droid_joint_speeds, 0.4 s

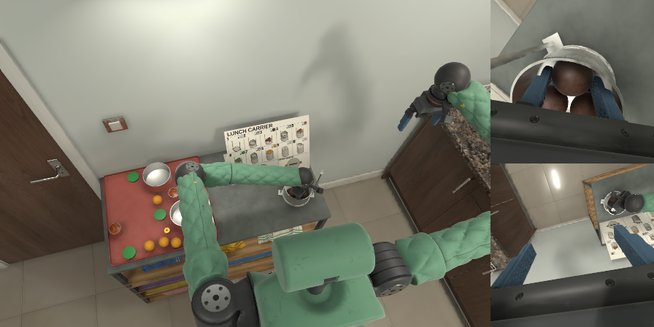R joints 170 82 -133 122 -62 116 -138, 473 -510 694, 0 0 -100, 0 100 0, 110. L joints 73 5 -107 96 65 -63 134, 586 -266 47, 6 -19 -98, -58 79 -19, 54. Torso joints 879. Base. Camera -71 227 1611, 49 -14 -86, -23 -97 3

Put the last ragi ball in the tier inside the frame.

[0.00, 0.00, 0.00, 0.00, 0.00, 0.00, 0.00, 0.00, 0.00, 0.00, 0.00, 0.00, 0.00, 0.00, 0.00, 0.45, 0.000, 0.000, 0.000, 0.000]
